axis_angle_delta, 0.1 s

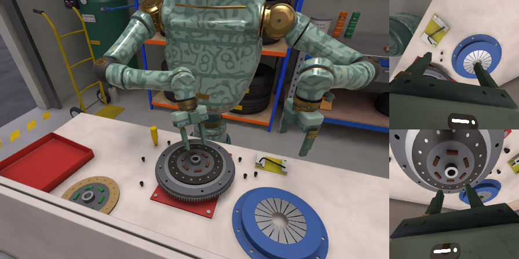R 393 53 160, 29 30 -91, -73 68 -1, 52. L 337 352 210, 0 0 -100, 87 49 0, 102. Base. Camera 922 239 642, -75 -27 -60, -33 94 -1

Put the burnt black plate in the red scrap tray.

right position: 0.0 0.0 -0.5; rotation: -1.00 -0.05 0.00 0.1
left position: 0.0 0.0 0.0
base: 0.0 0.0 0.0
